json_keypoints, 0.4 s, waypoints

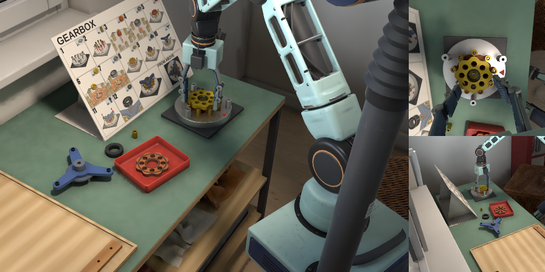R 567 -89 70, 0 1 -100, -85 -53 -1, 80. Base. Camera -346 660 903, 59 -50 -63, -62 -78 4
{"arm": {"points": [566.6, -89.6, 190.4, 609.2, -62.0, 70.8, 524.7, -115.3, 70.1]}, "base": [0.0, 0.0, 0.000]}

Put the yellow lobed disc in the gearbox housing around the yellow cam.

{"arm": {"points": [566.5, -89.5, 184.7, 605.0, -64.5, 65.0, 528.8, -112.7, 64.3]}, "base": [-0.1, 0.1, 0.000]}
